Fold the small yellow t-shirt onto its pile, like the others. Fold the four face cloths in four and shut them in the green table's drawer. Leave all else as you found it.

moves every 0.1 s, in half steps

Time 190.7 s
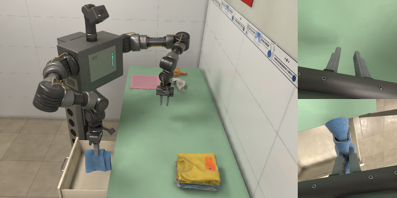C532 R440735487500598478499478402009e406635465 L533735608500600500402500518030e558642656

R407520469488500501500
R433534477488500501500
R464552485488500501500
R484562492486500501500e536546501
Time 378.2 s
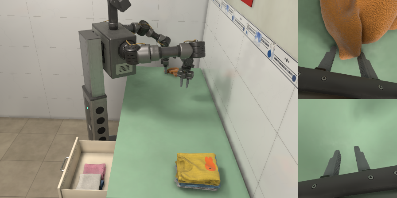C532 R573734669500600500589500455032e576639614 L547764792505600502499502400050e491661788

hold
L500500500500500500490
hold
hold
hold
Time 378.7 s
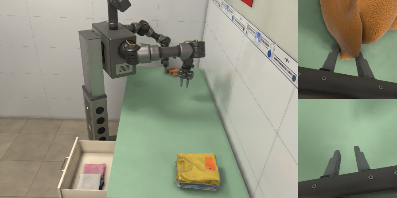C532 R573734669500600500589500455032e576639614 L547764792505600502499502400040e491662788

L500498500500500500490
hold
hold
hold
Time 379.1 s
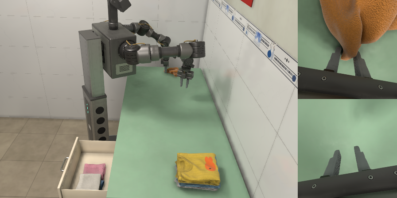C532 R573734669500600500589500455032e576639614 L547764792505600502499502400030e491661788

L500500500500500500490
hold
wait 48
L500500500500500500490
hold
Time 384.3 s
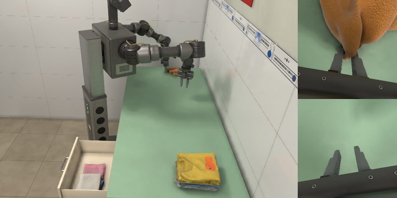C532 R573734669500600500589500455032e576639614 L547764792505600502499502400020e491661788

hold
hold
hold
hold
L498500499500500500495
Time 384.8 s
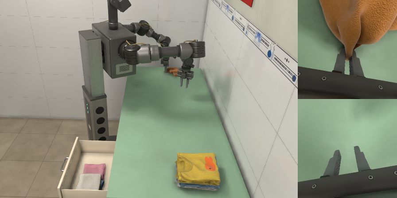C532 R573734669500600500589500455032e576639614 L547764792505600502499502400011e491661788

L498500499500500500495
hold
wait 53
L497464494497500501500
L494426486495500502500
